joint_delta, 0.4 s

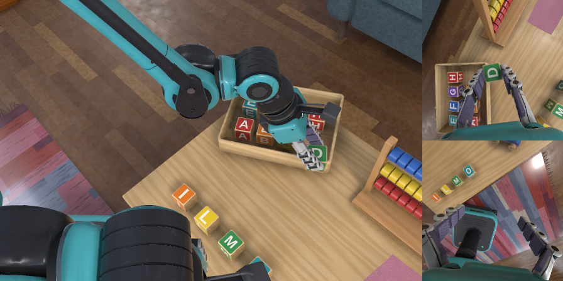R joints -8 39 145 0 90 8, 539 -105 719, 0 0 -100, 0 -100 0, 116. L joints 5 69 151 2 65 -11, 730 227 581, 43 1 -90, -9 -99 -5, 38. Torso joints 19. Camera 626 -189 1264, -13 54 -83, 99 5 -11

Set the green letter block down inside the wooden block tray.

L586544469560511307490
